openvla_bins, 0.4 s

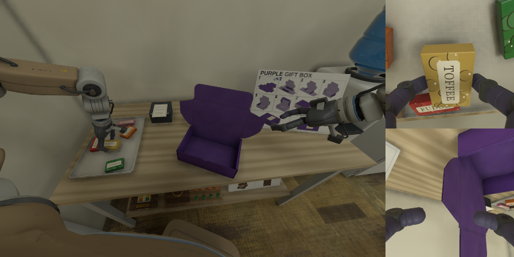R 282 -25 435, -45 11 89, -77 45 -45, 50, tips 0 -34 132, 0 33 132. L -384 71 587, -29 67 69, -1 72 -70, 44, tips 0 31 146, 0 -30 146. Base. Head 19 45. Camera 517, 0 -70 -71

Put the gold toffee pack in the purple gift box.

128 128 128 128 128 128 101 128 128 128 128 128 128 129 126 126 128 129 129 60 128 128 128 128 128 128 128 128 128 128 128
